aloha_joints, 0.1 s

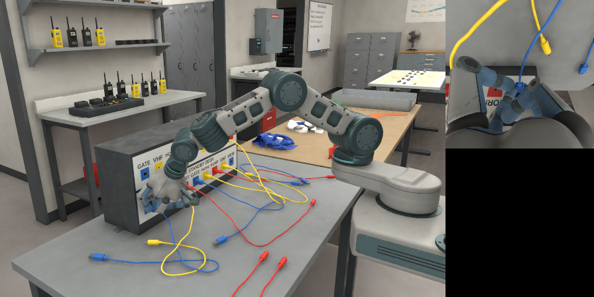R joints 13 -64 52 73 29 32 -14, 684 310 79, 52 -1 -86, 61 70 36, 26, tips 0 -25 127, -23 0 98, 0 20 156, -20 0 156. Torso joints 585. Base. Camera -9 963 571, 54 -78 -31, -83 -56 -2
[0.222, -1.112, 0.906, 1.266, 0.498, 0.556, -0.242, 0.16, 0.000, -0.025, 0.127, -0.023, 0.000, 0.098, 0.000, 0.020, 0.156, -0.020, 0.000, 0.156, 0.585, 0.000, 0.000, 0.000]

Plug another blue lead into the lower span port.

[0.255, -1.155, 0.921, 1.239, 0.513, 0.569, -0.238, 0.06, 0.000, -0.025, 0.127, -0.023, 0.000, 0.098, 0.000, -0.001, 0.145, 0.000, 0.000, 0.146, 0.585, 0.000, 0.000, -0.001]
